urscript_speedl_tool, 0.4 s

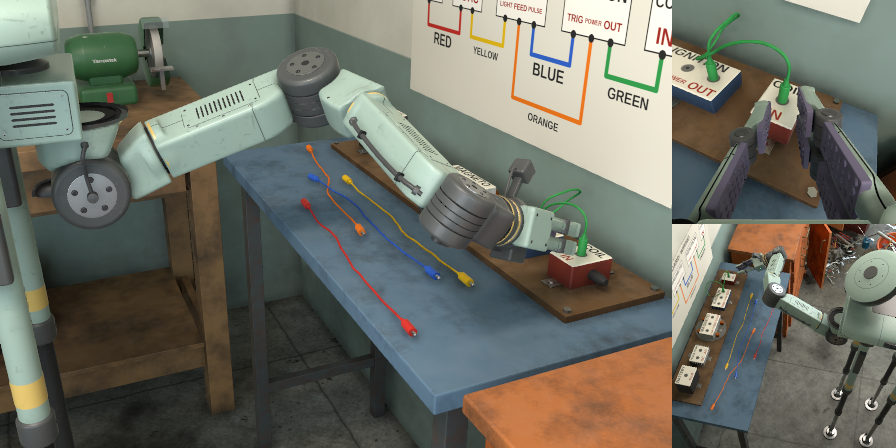R 309 438 941, 69 41 60, 69 -14 -71, 22. Base. Camera 542, 0 41 91, 100 1 0

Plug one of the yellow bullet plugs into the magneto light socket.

speedl(in_tool([0.000, -0.015, -0.090, -0.01, -0.61, -0.34]), a=5)
rq_move(207)
set_base([0.000, 0.000, 0.000])
